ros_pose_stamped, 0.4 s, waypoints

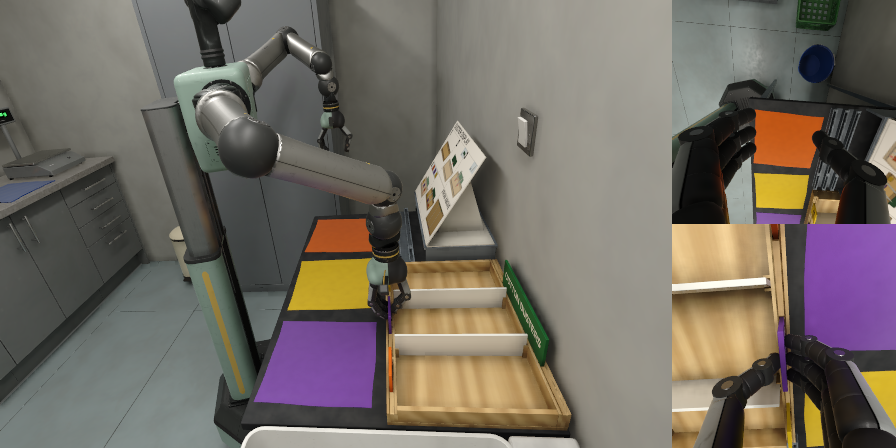R 392 -505 78, 0 0 -100, -97 26 0, 1, tips 0 -10 144, 23 9 146, 0 8 147, -23 8 147. L 401 233 272, 0 0 -100, 96 -27 0, 65, tips 0 42 145, 23 -40 147, 0 -40 147, -23 -40 147. Base. Camera 216 -1206 682, 9 89 -45, 98 -16 -11
right_pose: {position: {x: 0.3915, y: -0.5047, z: 0.0776}, orientation: {x: -0.609, y: 0.793, z: 0.001, w: 0.001}}
right_gripper: {position: 0.0005}
right_thumb: {thumb_x: 0.0000, thumb_y: -0.0103, thumb_z: 0.1443}
right_index: {index_x: 0.0230, index_y: 0.0086, index_z: 0.1458}
right_middle: {middle_x: 0.0000, middle_y: 0.0079, middle_z: 0.1467}
right_ring: {ring_x: -0.0230, ring_y: 0.0081, ring_z: 0.1467}
left_pose: {position: {x: 0.4014, y: 0.2328, z: 0.2716}, orientation: {x: 0.796, y: 0.606, z: 0.003, w: 0.000}}
left_gripper: {position: 0.0646}
left_thumb: {thumb_x: 0.0000, thumb_y: 0.0422, thumb_z: 0.1449}
left_index: {index_x: 0.0230, index_y: -0.0401, index_z: 0.1467}
left_middle: {middle_x: 0.0000, middle_y: -0.0401, middle_z: 0.1467}
left_ring: {ring_x: -0.0230, ring_y: -0.0401, ring_z: 0.1467}
base: {forward: 0.0000, left: 0.0000, turn_left: 0.000}

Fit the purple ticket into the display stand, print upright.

right_pose: {position: {x: 0.3907, y: -0.5051, z: 0.0719}, orientation: {x: -0.609, y: 0.793, z: 0.001, w: 0.001}}
right_gripper: {position: 0.0000}
right_thumb: {thumb_x: 0.0000, thumb_y: 0.0022, thumb_z: 0.1383}
right_index: {index_x: 0.0230, index_y: 0.0014, index_z: 0.1431}
right_middle: {middle_x: 0.0000, middle_y: -0.0058, middle_z: 0.1399}
right_ring: {ring_x: -0.0230, ring_y: 0.0005, ring_z: 0.1427}
left_pose: {position: {x: 0.4011, y: 0.2329, z: 0.2715}, orientation: {x: 0.796, y: 0.606, z: 0.003, w: 0.001}}
left_gripper: {position: 0.0645}
left_thumb: {thumb_x: 0.0000, thumb_y: 0.0418, thumb_z: 0.1455}
left_index: {index_x: 0.0230, index_y: -0.0396, index_z: 0.1467}
left_middle: {middle_x: 0.0000, middle_y: -0.0396, middle_z: 0.1467}
left_ring: {ring_x: -0.0230, ring_y: -0.0396, ring_z: 0.1467}
base: {forward: 0.0000, left: -0.0001, turn_left: 0.000}
